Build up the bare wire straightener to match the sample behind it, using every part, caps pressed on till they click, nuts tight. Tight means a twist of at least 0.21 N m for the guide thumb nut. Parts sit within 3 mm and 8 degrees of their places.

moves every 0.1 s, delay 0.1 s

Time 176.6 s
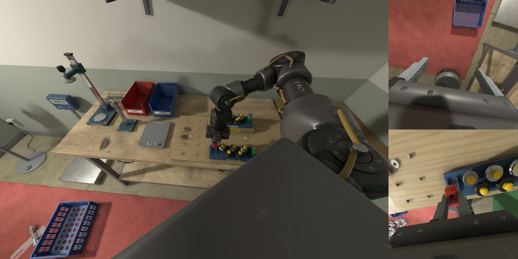C551 R527655347500600500600500491023e577563366 L283629219498600501509499600110e345544211 E468552

R499507502
R499508501
R500508501
R500508501
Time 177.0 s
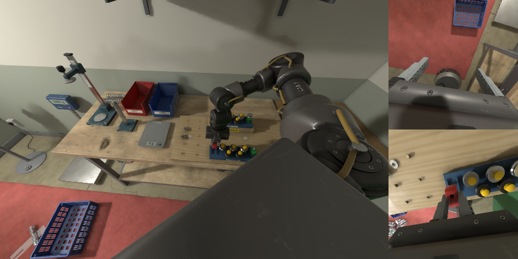C551 R527657347500600500600500491023e577564366 L283629219498600501509499600110e345544211 E468552

R500508502
R499508502499501500500
R499508502
R499508502499500500500
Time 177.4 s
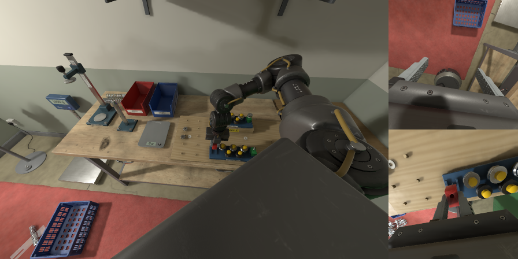C551 R527659347500600500600500490023e576565366 L283629219498600501509499600110e345544211 E468552

R500508501
R500508502499500500500
R500509502499500500500
R499509502498500500500
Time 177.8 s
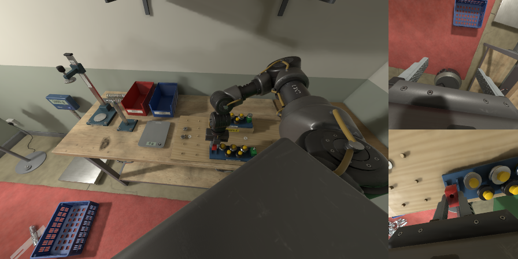C551 R527662347500600499600500490023e577567366 L283629219498600501509499600110e345544211 E468552

R499509501
R499508501
R500508502499500500500
R500508502
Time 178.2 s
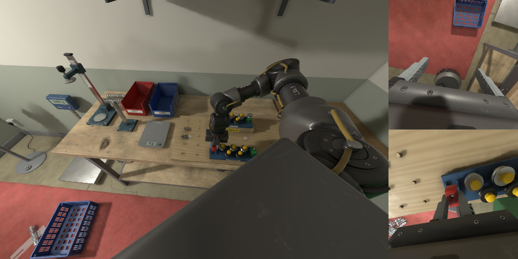C551 R527664347500600497600500490023e577569366 L283629219498600501509499600110e345544211 E468552

R500508501
R499508501
R499509501
R499509501501500500500
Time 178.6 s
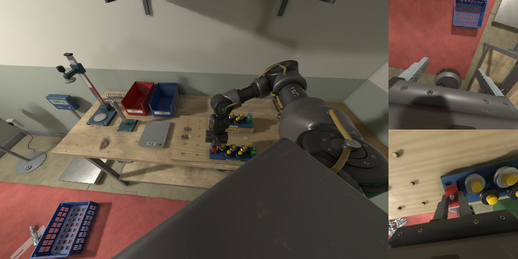C551 R527667347499600497600500490023e576571365 L283629219498600501509499600110e345544211 E468552

R499508501503500500500
R499506502
R499505502502500499510
hold
